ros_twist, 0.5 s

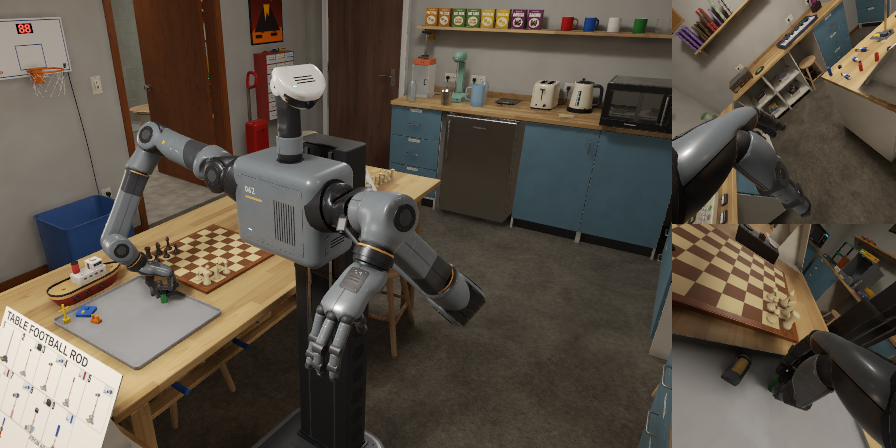R 187 -454 39, 0 -1 -100, -91 41 -1, 13, tips 16 33 123, 25 63 125, 6 62 124, -13 40 61. L 417 440 404, 0 0 -100, -100 0 0, 96, tips 17 13 122, 29 -106 123, 6 -107 125, -18 -107 121. Base. Camera 938 838 914, -72 -56 -42, -62 79 0

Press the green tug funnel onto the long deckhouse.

right_twist: {linear: {x: 0.000, y: 0.000, z: 0.068}, angular: {x: 0.00, y: 0.00, z: 0.00}}
right_gripper: {position: 0.001}
right_thumb: {thumb_x: 0.001, thumb_y: 0.005, thumb_z: -0.002}
right_index: {index_x: 0.000, index_y: -0.004, index_z: -0.002}
right_middle: {middle_x: 0.000, middle_y: -0.002, middle_z: -0.002}
right_ring: {ring_x: 0.000, ring_y: 0.001, ring_z: -0.006}
left_twist: {linear: {x: 0.000, y: 0.000, z: 0.000}, angular: {x: 0.00, y: 0.00, z: 0.00}}
left_gripper: {position: 0.096}
left_thumb: {thumb_x: 0.000, thumb_y: 0.000, thumb_z: 0.000}
left_index: {index_x: 0.000, index_y: 0.000, index_z: 0.000}
left_middle: {middle_x: 0.000, middle_y: 0.000, middle_z: 0.000}
left_ring: {ring_x: 0.000, ring_y: 0.000, ring_z: 0.000}
cmd_vel: {linear: {x: 0.000, y: 0.000}, angular: {z: 0.000}}
